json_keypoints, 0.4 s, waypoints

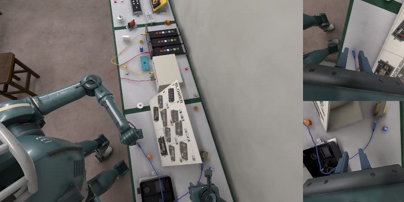R 430 -444 170, 8 13 -99, 82 -57 0, 28. L 350 -63 118, 7 12 -99, 89 -46 0, 28. Base. Camera 338 -193 948, 26 24 -94, 75 -66 3
{"right": {"points": [420.1, -458.9, 288.9, 409.9, -430.1, 170.3, 449.7, -457.6, 170.1]}, "left": {"points": [341.7, -78.4, 237.0, 371.2, -74.4, 118.3, 328.6, -52.4, 118.2]}, "base": [0.0, 0.0, 0.000]}

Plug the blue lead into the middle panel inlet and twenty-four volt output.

{"right": {"points": [507.7, -482.0, 195.9, 501.1, -452.5, 77.3, 537.7, -484.2, 77.2]}, "left": {"points": [335.5, -138.9, 195.4, 364.1, -131.6, 76.6, 319.2, -114.6, 76.5]}, "base": [0.1, 0.1, 0.000]}
